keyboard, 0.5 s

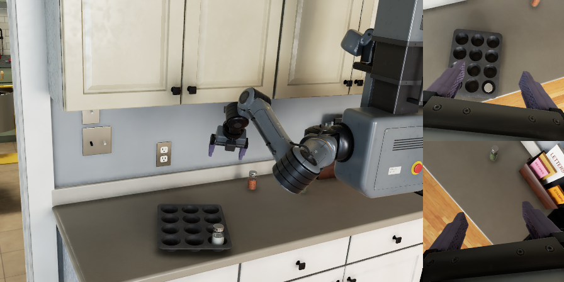R 839 453 1859, -47 85 25, 7 -25 97, 94. L 84 532 1492, -9 81 58, 100 7 5, 94. Base. Camera 887, 2 31 95, 100 -6 0

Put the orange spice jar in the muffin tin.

B -103 -54 -5.0
